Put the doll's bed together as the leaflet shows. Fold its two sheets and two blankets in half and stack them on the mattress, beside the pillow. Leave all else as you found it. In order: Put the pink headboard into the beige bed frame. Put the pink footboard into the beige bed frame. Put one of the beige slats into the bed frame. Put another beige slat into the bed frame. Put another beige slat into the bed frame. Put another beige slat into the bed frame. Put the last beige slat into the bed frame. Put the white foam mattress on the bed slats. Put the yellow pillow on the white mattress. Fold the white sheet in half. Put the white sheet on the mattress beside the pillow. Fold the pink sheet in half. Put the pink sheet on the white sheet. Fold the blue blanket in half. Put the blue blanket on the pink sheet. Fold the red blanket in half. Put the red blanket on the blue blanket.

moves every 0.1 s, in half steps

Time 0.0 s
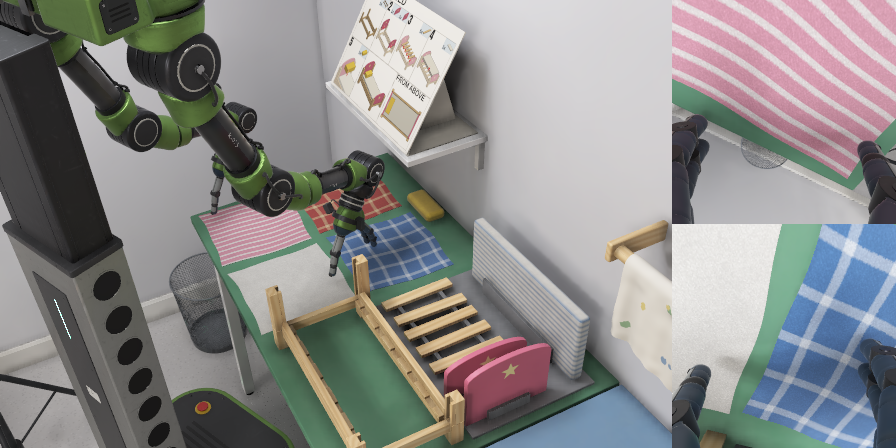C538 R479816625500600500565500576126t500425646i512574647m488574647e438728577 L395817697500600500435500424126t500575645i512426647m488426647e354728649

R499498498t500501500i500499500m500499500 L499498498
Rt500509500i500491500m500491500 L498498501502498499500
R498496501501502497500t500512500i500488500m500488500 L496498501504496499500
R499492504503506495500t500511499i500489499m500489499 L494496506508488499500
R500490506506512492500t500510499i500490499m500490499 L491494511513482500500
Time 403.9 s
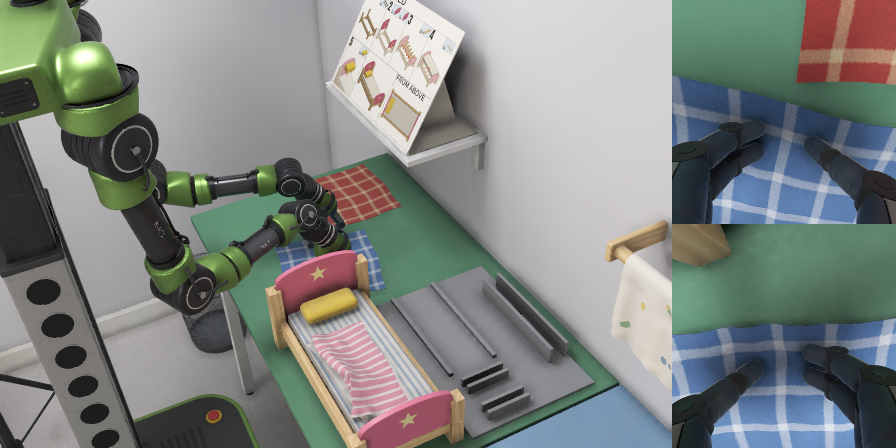C538 R468823606499600500402499479033t500473646i512524647m488523647e398755536 L460823649499600500595501532033t500526646i512475647m488476647e360755628

Rt500506500i500494500m500494500 Lt500495500i500506500m500505500
Rm500494500 Lt500495500i500506500m500505500
Rt500507499i500494499m500494499 Lt500499500i500506500m500505500
Rt500508499i500493499m500494500 Lt500501500i500506500m500505500
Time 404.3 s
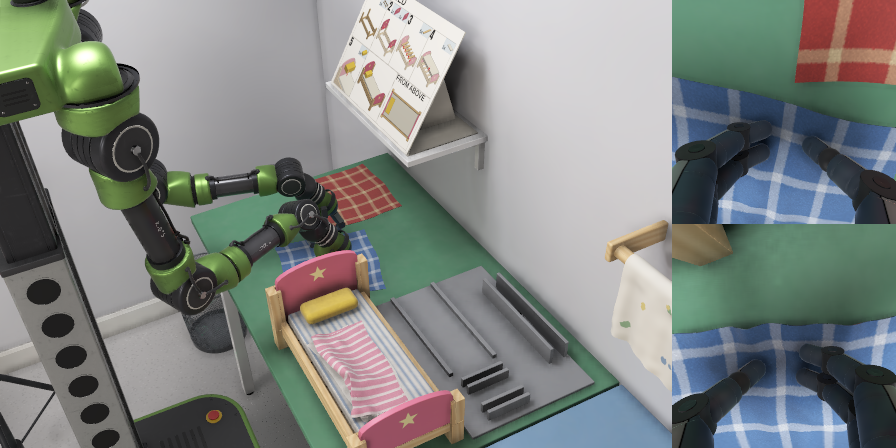C538 R468823606499600500402499479026t500476646i512521647m488517647e398755536 L460823649499600500595501532026t500525646i512482647m488481647e360755628

Ri500493499m500495500 Li500506500m500505500
Rt500507499m500495500 Li500506500m500505500
Rt500507499i500495500m500494500 Li500507499m500505500
Ri500495500m500495500 Li500504499m500505500
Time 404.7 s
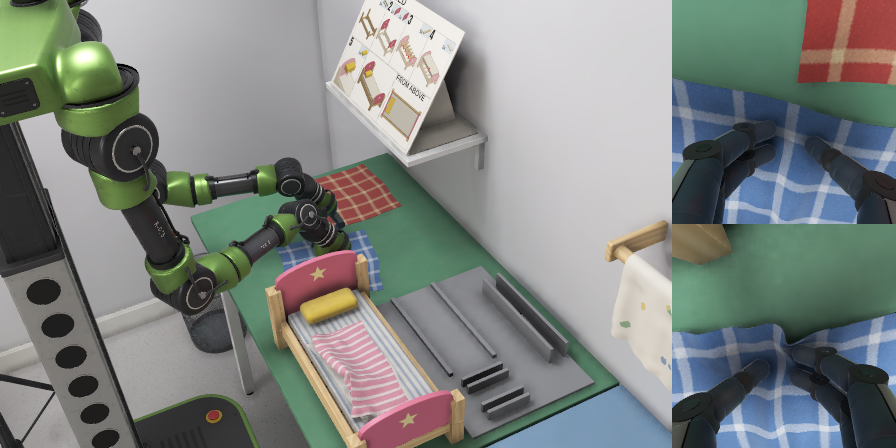C538 R468823607499600500402499479017t500479646i512516647m488510647e398755536 L459823649498600500595502532023t500527646i512486647m488487647e360755628

Rt500507499i500495500m500495500 Li500502499m500506500
Rt500506500i500494500m500494500 Lm500506500
Rt500506500i500494500m500494500 Lm500506500
Rt500501499i500499499m500493499 Lm500507499
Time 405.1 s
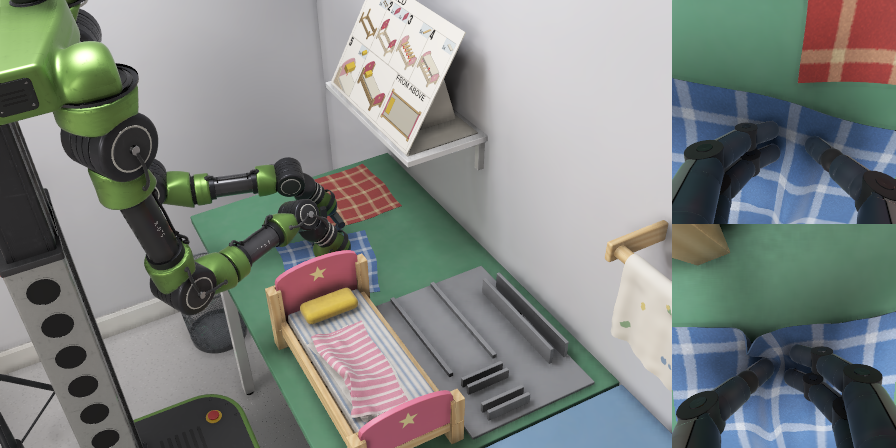C538 R468823606498600500402498479009t500483646i512514648m488505647e398755536 L459823649498600500595502532021t500527646i512487647m488490648e360755628

Rt500503499i500497499m500497499 Lt500494499i500504499m500505498
Rt500511496i500490497m500493497 Lt500485495i500511496m500511494
Rt500520492i500483494m500487493 Lt500477491i500516493m500517491
Rt500523488i500479491m500484491 Lt500478491i500515493m500515492
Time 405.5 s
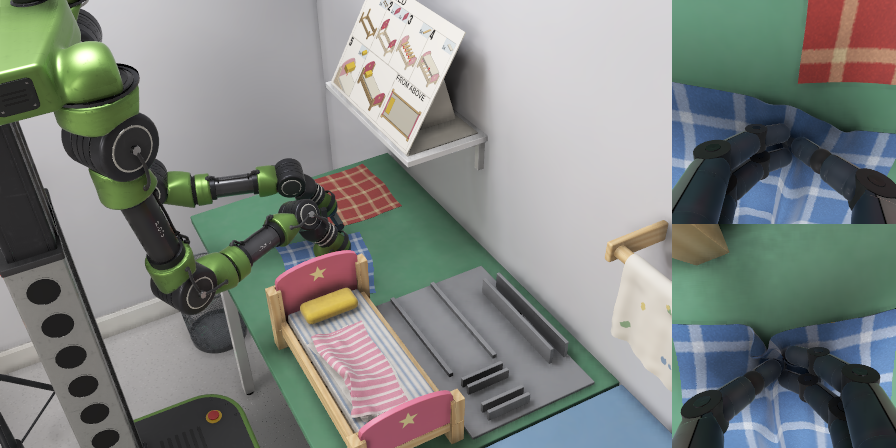C538 R468823606498600500402498479000t500489644i512508645m488502646e398755536 L459824649498600500595502532000t500513641i512498642m488501642e360755628

Li500510496m500511496
R499506496 Lt500489496i500508497
Rt500519490 Li500508497
Lt500488496i500508497m500511495
Lt500487495i500509496
Lm500512494
Li500510496
Lt500486494
R499504496 L497502499
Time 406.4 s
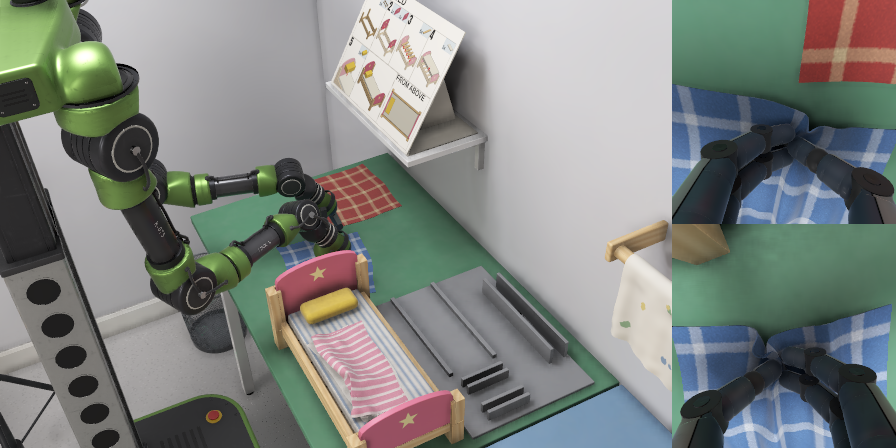C538 R468823606498600500402498479000t500489644i512507645m488502645e398755536 L459823649498600500595502532000t500512642i512500643m488502644e360755628

R499502498 L497500499i500510495m500513494
R499498498 L498498501
R499494498 L498492501
R499488498 L498486501t500485493i500510495m500513493
R497480497i500487494 L497480499499500498500
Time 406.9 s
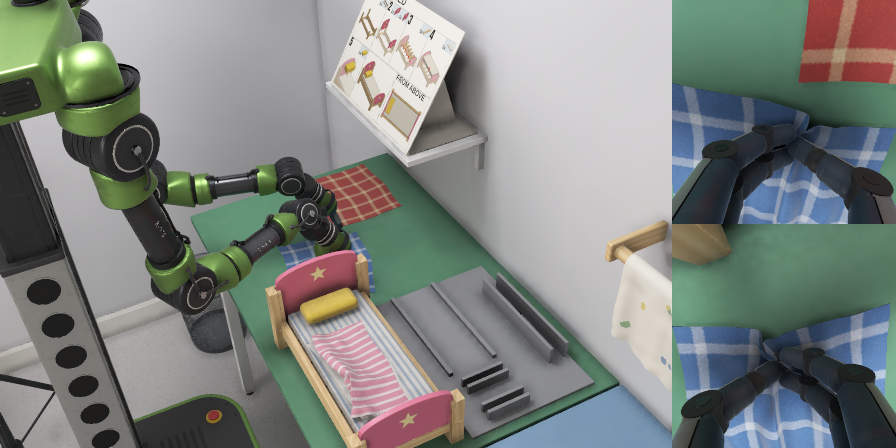C538 R468822607498600500402498479000t500491643i512505644m488501645e398755536 L459822649498600500595502532000t500512642i512501643m488503644e359755628

R497474499 L497474499
R499470498498498501500 L496470501i500510495
R502466499 L496466501500498500500
R502464499 L498464501
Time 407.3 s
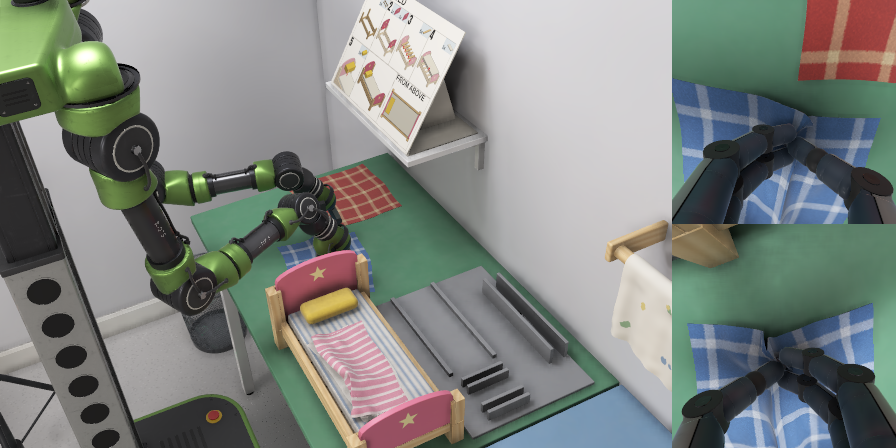C538 R468818607498600499402498478000t500491643i512505644m488500645e398755536 L459818649498600499595502532000t500512642i512502643m488503644e358755628

R502464499500498500500 L498462501
R502464499 L498462501500498500500
R503462501500496500500 L496462501
R503462501499496498500 L494462502500496500500
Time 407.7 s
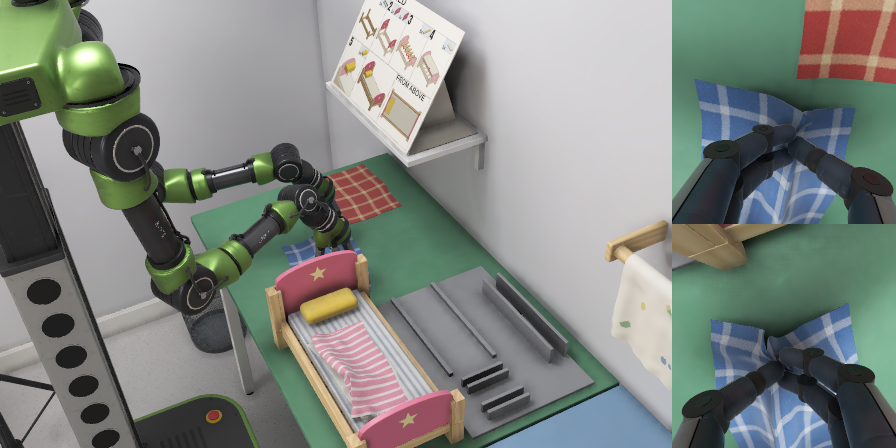C538 R469812607498600499403498477000t500491643i512505644m488500645e398755536 L459812649498600499594502533000t500512642i512502643m488503644e358755628

R504462501499496498500 L496462501
R504464501499496498500 L496462501
R504462501 L496462501500498500500
R504462501500496500500 L496462499
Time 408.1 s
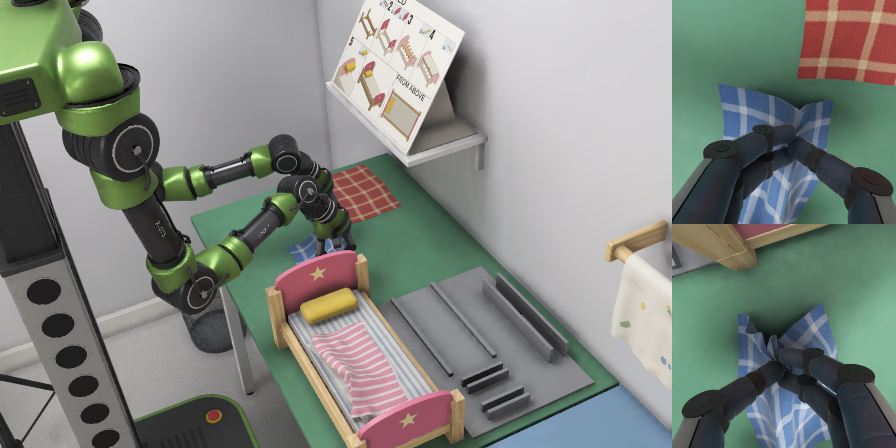C538 R469806607499600499403498475000t500491643i512505644m488500645e398755537 L459806649498600499594502534000t500512642i512502643m488503644e358755628

R505462503502496499500 L496462499501498497500
R504464501502496499500 L496462499501498497500
R504462501499496498500 L496462499
R504462501499496498500 L496462501500496500500
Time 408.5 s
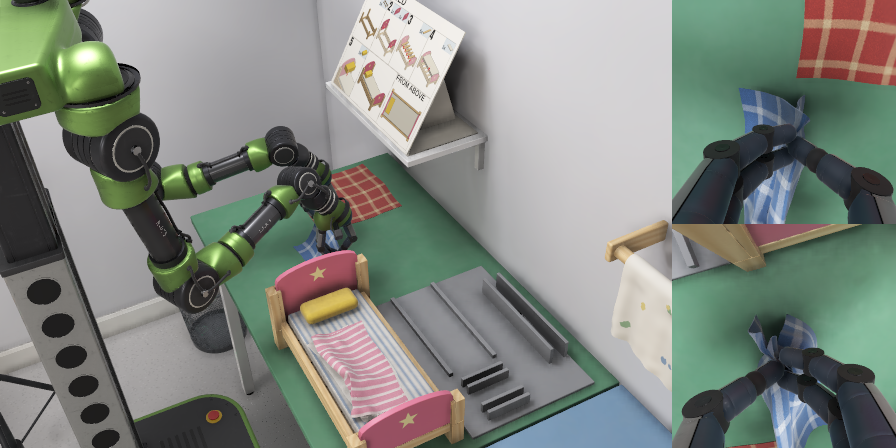C538 R470799608499600500404499472000t500491643i512505644m488500645e399755537 L458800649500600499594501535000t500512642i512502643m488503644e357755627

R505462503499496498500 L496462501
R507464502500494500500 L496462501
R507464502500494500500 L496462499502498499500
R506464500500494500500 L497462499
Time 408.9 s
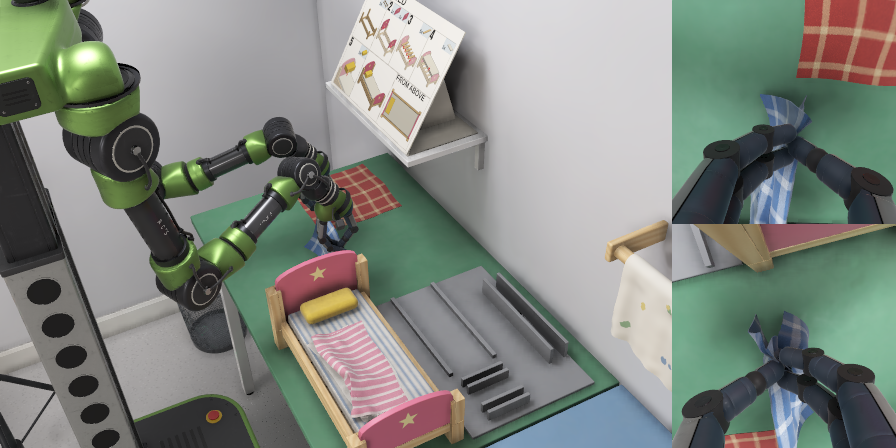C538 R472793608500600499405499469000t500491643i512505644m488500645e400755539 L458793649500600499593500537000t500512642i512502643m488503644e358755628

R506462500500494500500 L497462499500498500500
R507462502 L498462501500498500500
R505466503500496500500 L498466501500496500500
R505470503500496500500 L498470501
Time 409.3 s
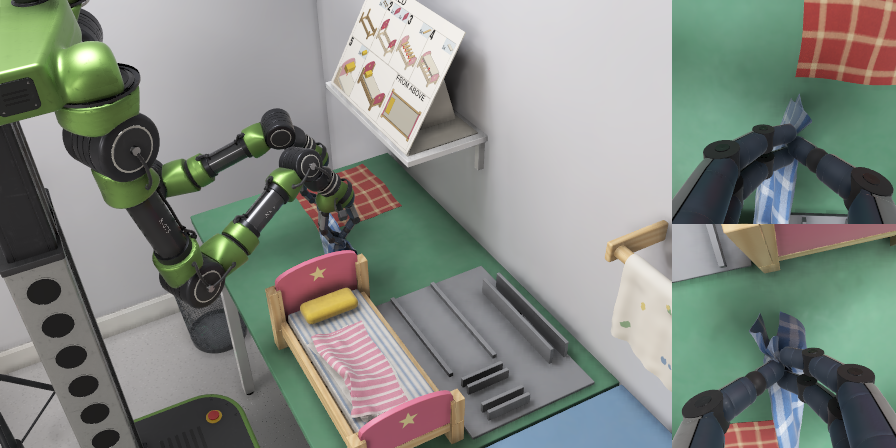C538 R473787609500600499406499466000t500491643i512505644m488500645e402754540 L458787649500600500592500538000t500512642i512502643m488503644e359755628

R502478499500496500500 L498476501
R502482499 L497482499
hold
hold
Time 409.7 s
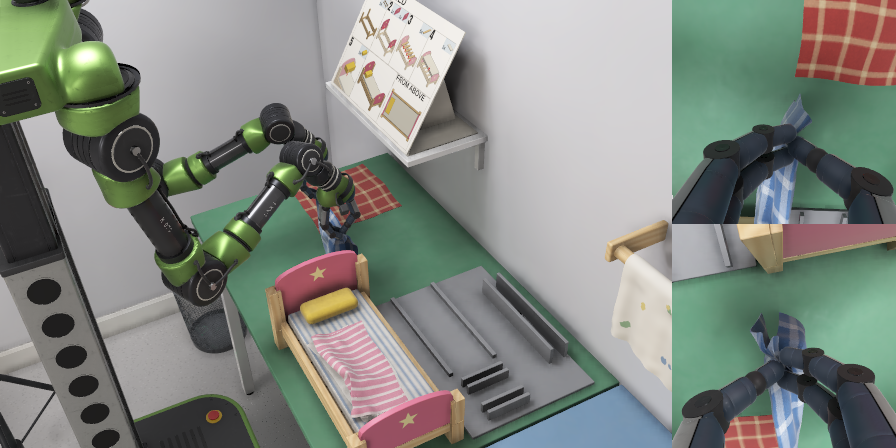C538 R474784609500600499406499465000t500491643i512505644m488500645e403754541 L458784649500600500592500539000t500512642i512502643m488503644e360755628

L500498500
hold
hold
hold
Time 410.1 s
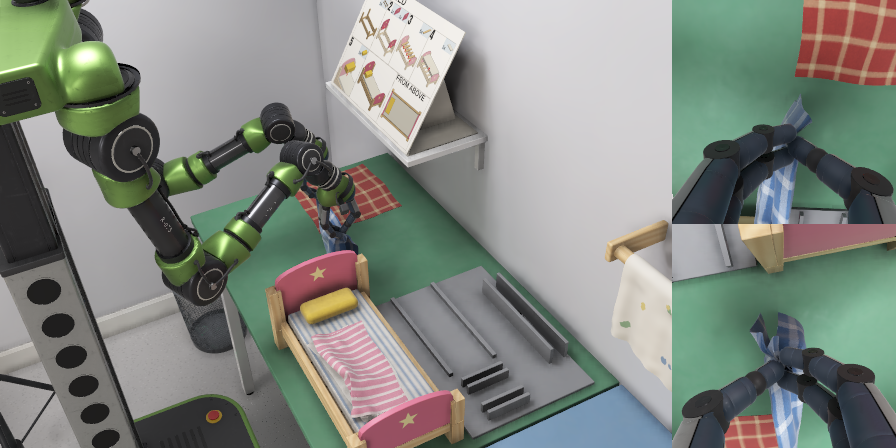C538 R474784609500600499406499465000t500491643i512505644m488500645e403754541 L458784649500600500592500539000t500512642i512502643m488503644e361755628

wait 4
R499498498 L497496499
R502494499 L499494498
R506488498500498500500 L502488499
R510482499 L506482498500498500500
R515476499500496500500 L508476499
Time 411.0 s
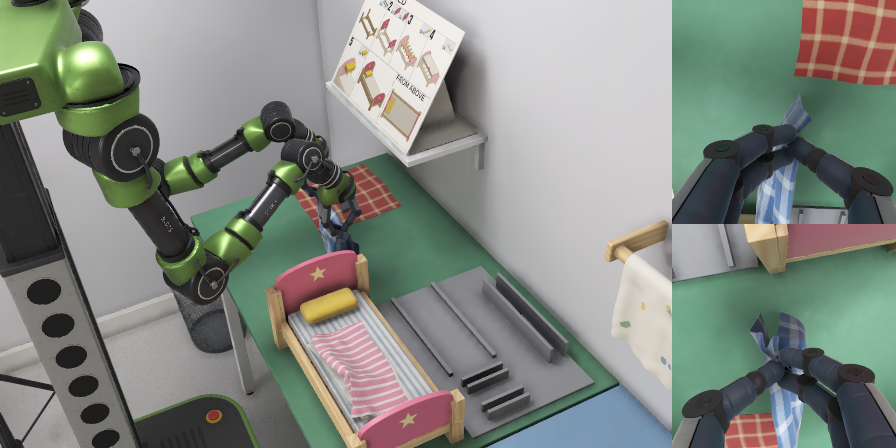C538 R474783609499600500407499464000t500491643i512505644m488500645e404754542 L458783649500600500592500539000t500512642i512502643m488503644e361755628

R517470501 L512470498
R521466499501496497500 L514464498500498500500
R523462501501496497500 L516460497
R523460501 L516460499500498500500
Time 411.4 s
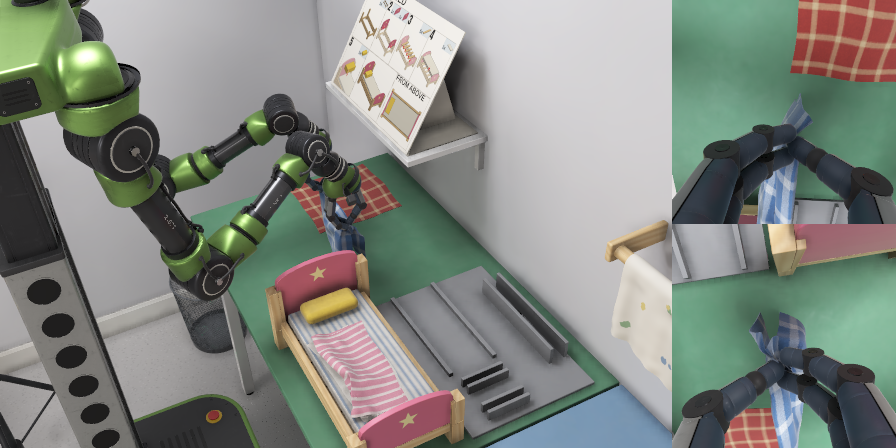C538 R478778609500600500408500462000t500491643i512505644m488500645e406753544 L461777649500600500592500540000t500512642i512502643m488503644e365754628

R523460501500496500500 L519458500
R526460502500496500500 L521460499500498500500
R526460502500496500500 L521460499
R523462501500496500500 L519464500500496500500
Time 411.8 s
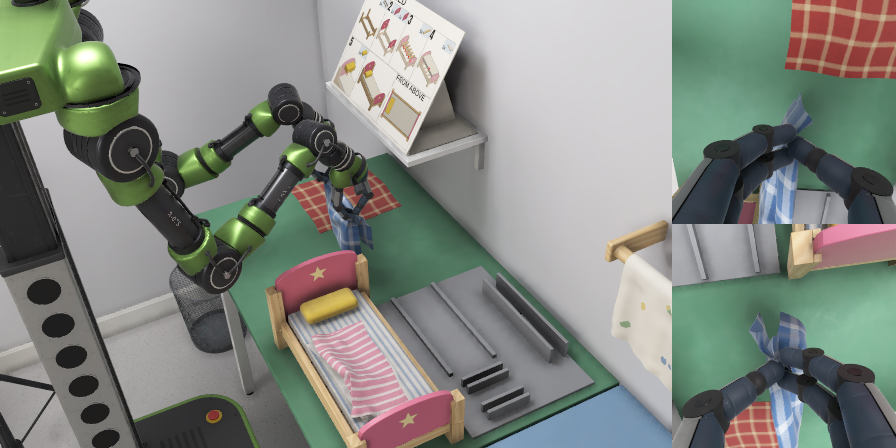C538 R482771610500600500408500460000t500491643i512505644m488500645e411751547 L464771649500600499591500541000t500512642i512502643m488503644e371752629

R523464501 L519464500
R519468500500498500500 L515470499
R515474499500498500500 L512476498
R510482499 L508484499
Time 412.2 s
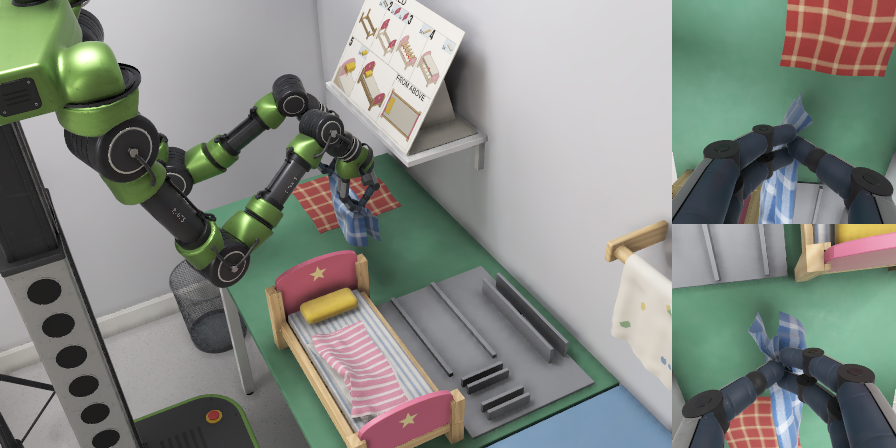C538 R486766610500600500409500458000t500491643i512505644m488500645e414749549 L467766649500600500591500542000t500512642i512502643m488503644e376750630

R506488500 L504488499
hold
hold
hold
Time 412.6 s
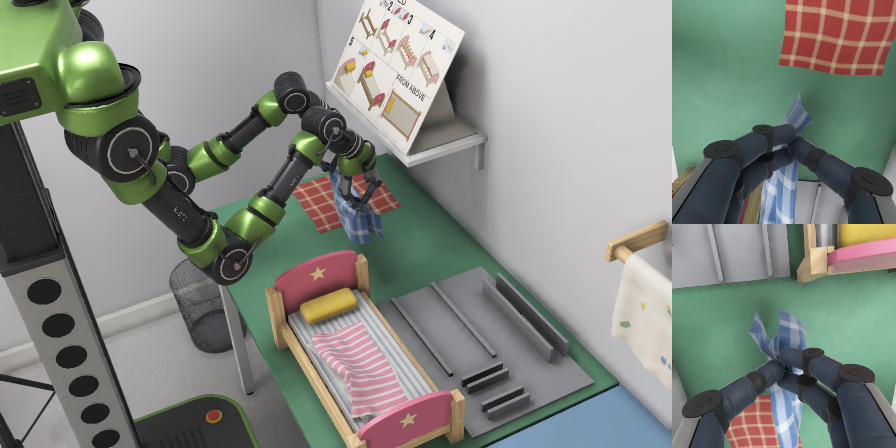C538 R487765610500600500409500458000t500491643i512505644m488500645e415749550 L468764649500600499591500542000t500512642i512502643m488503644e377750630

hold
hold
R499498498
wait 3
R497498499
B500498500
B500492500
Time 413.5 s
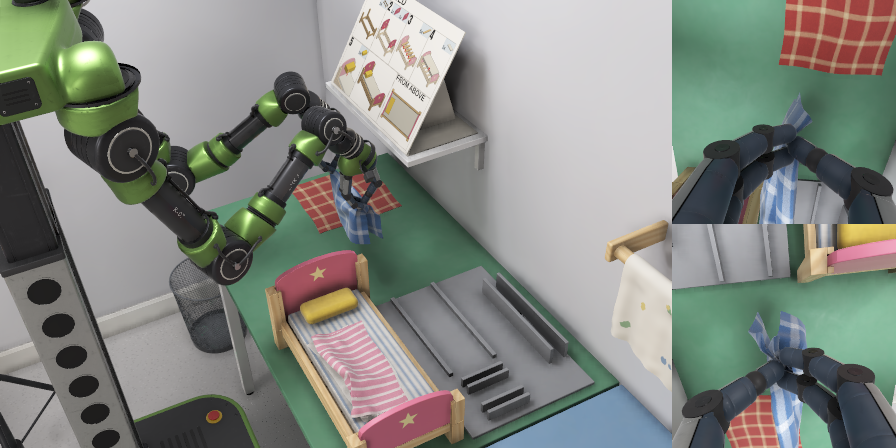C538 R487764610500600500409500458000t500491643i512505644m488500645e415749550 L468765648500600499591500542000t500512642i512502643m488503644e377750630

B500484500
B501474500
B501465500
B501457500
